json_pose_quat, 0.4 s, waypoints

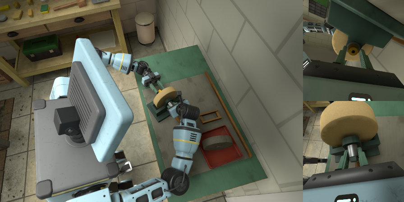R 509 141 975, -14 65 -75, 98 22 0, 27. L 482 263 980, 22 -97 0, 96 22 -19, 39. Base. Camera 289 -301 1922, 11 47 -87, 94 -33 -6
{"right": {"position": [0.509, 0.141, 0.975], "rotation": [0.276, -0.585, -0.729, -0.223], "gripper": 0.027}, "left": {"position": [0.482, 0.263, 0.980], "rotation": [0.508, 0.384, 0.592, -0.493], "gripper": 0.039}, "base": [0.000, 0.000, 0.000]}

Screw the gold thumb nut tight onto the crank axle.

{"right": {"position": [0.508, 0.141, 0.976], "rotation": [0.278, -0.585, -0.728, -0.225], "gripper": 0.000}, "left": {"rotation": [0.243, 0.088, 0.703, -0.663]}}
